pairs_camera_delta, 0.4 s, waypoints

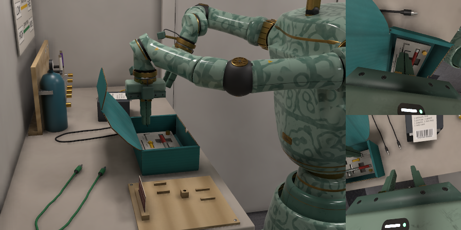R -19 -111 1285, -43 88 21, -23 -33 92, 40. L -80 15 1129, -1 94 34, 97 -7 23, 1. Base. Camera 483, 2 -94 -34

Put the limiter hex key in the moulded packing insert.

R: position x=+0 y=+0 z=-1 rotation rx=+0.0 ry=+0.1 rz=-0.1 | L: position x=-2 y=+32 z=+13 rotation rx=+0.3 ry=-0.1 rz=+0.4 grip=-1 | base forward=+0 left=+0 turn_left=+0.0
